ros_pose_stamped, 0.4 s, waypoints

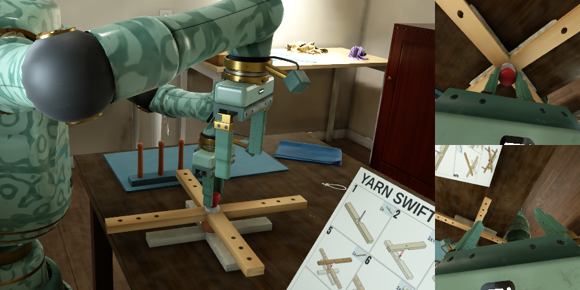R 418 -379 318, 0 -1 -100, -66 -75 1, 110. L 465 -71 96, 1 0 -100, -71 -71 -1, 32. Base. Camera 194 -1036 585, 26 90 -34, 97 -25 5
right_pose: {position: {x: 0.4184, y: -0.3794, z: 0.3177}, orientation: {x: 0.935, y: -0.355, z: -0.001, w: 0.003}}
right_gripper: {position: 0.1100}
left_pose: {position: {x: 0.4648, y: -0.0707, z: 0.0963}, orientation: {x: -0.924, y: 0.383, z: -0.005, w: 0.001}}
left_gripper: {position: 0.0323}
base: {forward: 0.0000, left: 0.0000, turn_left: 0.000}

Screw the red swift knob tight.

right_pose: {position: {x: 0.4189, y: -0.3795, z: 0.3174}, orientation: {x: 0.935, y: -0.355, z: -0.001, w: 0.003}}
left_pose: {position: {x: 0.4643, y: -0.0700, z: 0.0908}, orientation: {x: -0.876, y: 0.482, z: 0.000, w: 0.004}}
left_gripper: {position: 0.0233}
